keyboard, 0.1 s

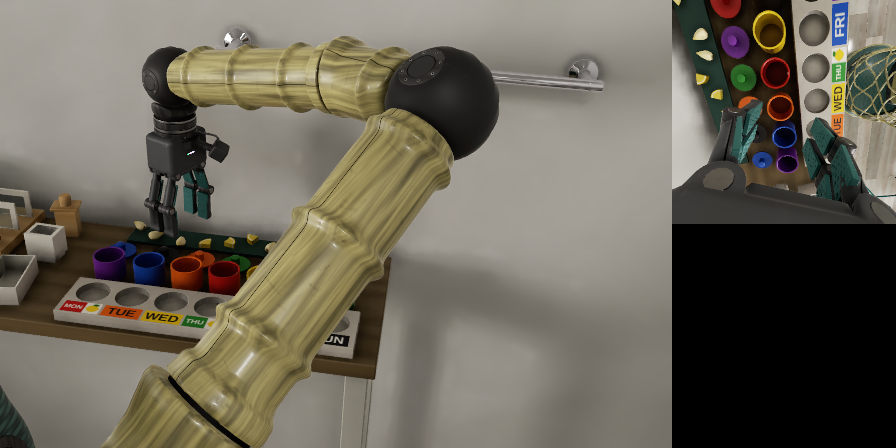R -223 573 1030, 0 100 0, -53 0 -85, 65. Camera 714, 2 49 87, 100 -5 0

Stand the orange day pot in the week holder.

> d1 f12 w2 q4
